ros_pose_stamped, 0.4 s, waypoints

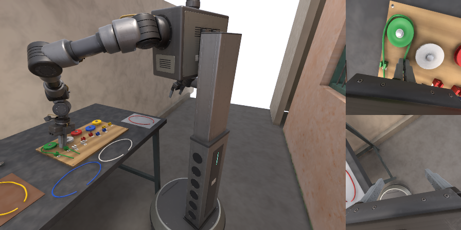R 407 -279 938, 42 0 -91, 0 -100 0, 110. L 436 569 834, 0 22 -97, 36 -91 -21, 4. Base. Camera -491 683 1353, 63 -66 -42, -72 -70 1
right_pose: {position: {x: 0.4068, y: -0.2792, z: 0.9378}, orientation: {x: 0.976, y: -0.002, z: 0.217, w: 0.001}}
right_gripper: {position: 0.1100}
left_pose: {position: {x: 0.4365, y: 0.5690, z: 0.8336}, orientation: {x: -0.976, y: -0.185, z: -0.021, w: 0.110}}
left_gripper: {position: 0.0040}
base: {forward: 0.0000, left: 0.0000, turn_left: 0.000}

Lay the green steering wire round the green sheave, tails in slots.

right_pose: {position: {x: 0.4070, y: -0.2792, z: 0.9376}, orientation: {x: 0.976, y: -0.002, z: 0.217, w: 0.001}}
left_pose: {position: {x: 0.4302, y: 0.5666, z: 0.8323}, orientation: {x: -0.977, y: -0.181, z: -0.021, w: 0.110}}
left_gripper: {position: 0.0000}
